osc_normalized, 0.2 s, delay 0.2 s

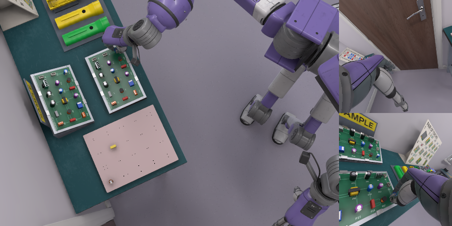R 318 -666 828, 1 -4 -100, 19 -98 4, 2, tips 15 34 125, 16 58 126, 6 44 68, -10 41 61. L 502 19 1020, 0 0 -100, -100 0 0, 96, tips 15 12 123, 21 -106 124, 4 -106 125, -13 -107 122. Base. Camera 639 -280 2048, -18 -9 -98, -53 85 2

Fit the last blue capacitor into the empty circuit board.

[-0.001, -0.005, -0.005, 0.000, 0.000, 0.000, 0.99, 0.000, 0.000, 0.000, 0.000, 0.000, 0.000, 0.000, 0.000, 0.000, 0.000, 0.000, 0.000, 0.000, 0.000, 0.000, 0.000, 0.000, 0.000, -1.00, 0.000, 0.000, 0.000, 0.000, 0.000, 0.000, 0.000, 0.000, 0.000, 0.000, 0.000, 0.000, 0.000, 0.000, 0.000]
